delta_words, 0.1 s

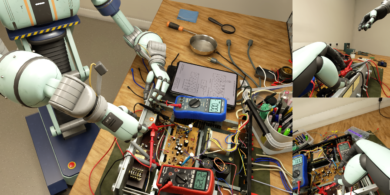R 7 566 407, 35 74 57, 70 19 -69, 12, tips 15 28 124, 15 65 125, 6 43 74, -10 40 66. L 46 710 617, -36 62 -70, -53 49 70, 27, tips 15 -26 125, 24 -68 126, 6 -68 126, -10 -41 66. Camera 879, 4 75 66, 100 -5 0

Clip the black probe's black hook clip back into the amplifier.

R right 0 close 1t500500500i500500500m500500500r500500500 L left 4 down 5 near 5t500500500i500500500m500501500r500500500
